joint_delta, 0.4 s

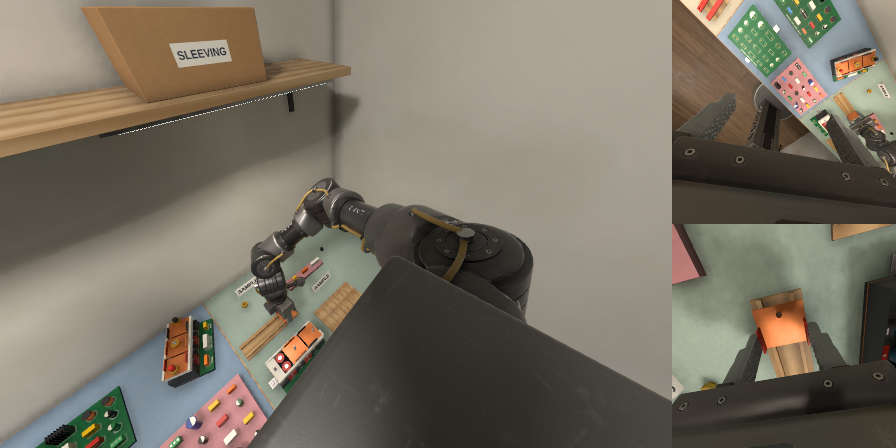R joints 68 27 -114 86 -55 -17 63, 463 -229 30, 0 0 -100, -100 9 0, 55. L joints 152 36 -129 120 -70 42 -166, 420 290 558, 0 0 -100, 50 -87 0, 110. Torso joints 925. Base. Head -52 44. Camera 101 -65 806, 44 -57 -69, -79 -61 0

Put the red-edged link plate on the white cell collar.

R542504482571479497443490 L499502500502501497501500 T502 B500500500
